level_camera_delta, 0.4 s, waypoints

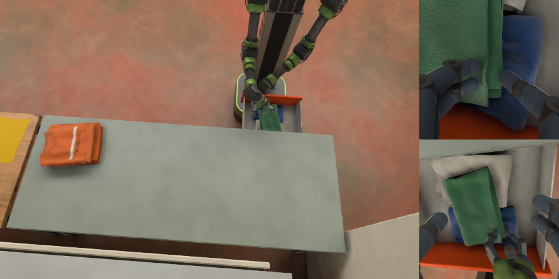R 378 1696 945, 16 98 -12, -98 17 7, 90, tips 0 -54 146, 12 53 147, -12 53 147. L 401 1892 1094, 29 93 -23, -95 30 2, 20, tips 0 19 146, 12 -18 147, -12 -18 147. Base. Camera 2599, 1 91 40, 100 -2 0

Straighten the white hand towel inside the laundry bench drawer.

R500500499500500500501t500500500i500500500m500500500 L493500500501502507511t500506500i500494500m500494500 B500500500
